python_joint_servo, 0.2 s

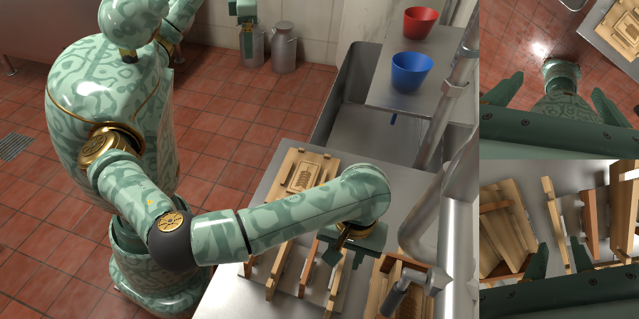R joints 124 54 -106 75 -117 115 -87, 576 -412 112, 1 0 -100, -93 37 -1, 36. L joints 146 30 -89 101 -96 131 -151, 397 111 299, 0 0 -100, 0 -100 0, 110. Torso joints 229. Base. Camera 419 -761 758, -6 69 -72, 100 2 -6
right.servo_j([2.164, 0.949, -1.850, 1.307, -2.044, 2.011, -1.519])
right.gripper.move(0.036)
left.servo_j([2.543, 0.525, -1.553, 1.756, -1.677, 2.282, -2.642])
left.gripper.move(0.110)
torso.move(0.229)
base.move(0.000, 0.000, 0.000)

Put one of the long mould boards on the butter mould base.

right.servo_j([2.107, 0.973, -1.835, 1.341, -2.039, 1.950, -1.475])
